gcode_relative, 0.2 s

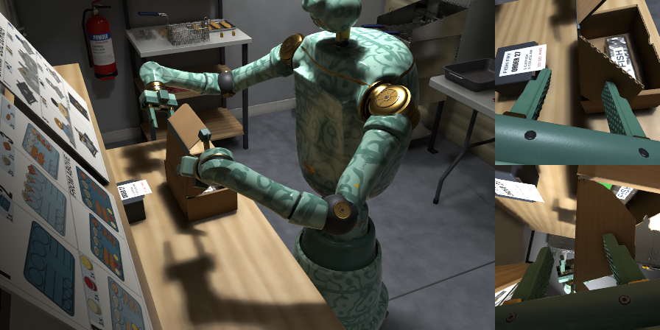R 537 -261 188, 8 84 -54, -92 -15 -36, 58. L 543 32 191, 6 -84 -54, -92 16 -36, 58. Base. Camera 827 1051 867, -34 -78 -53, -91 41 0

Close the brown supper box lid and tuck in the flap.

T1 G91 G1 X-5.3 Y25.3 Z-3.3 A0.3 B1.9 C2.0 S57.7
T2 G91 G1 X-6.0 Y-24.7 Z-2.9 A-0.2 B1.5 C-2.2 S58.3
